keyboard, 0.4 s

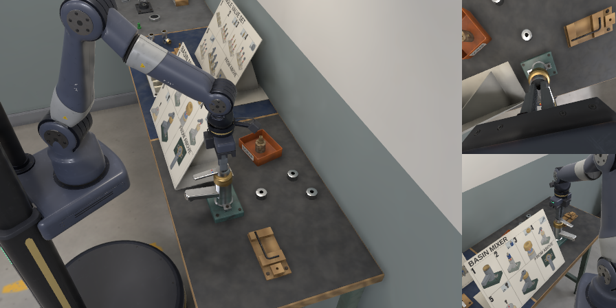R -27 814 813, 0 100 1, 24 0 -97, 10. Base. Camera 1870, 0 69 72, 100 1 0

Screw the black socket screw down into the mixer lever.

> d1 f1 e7 z14
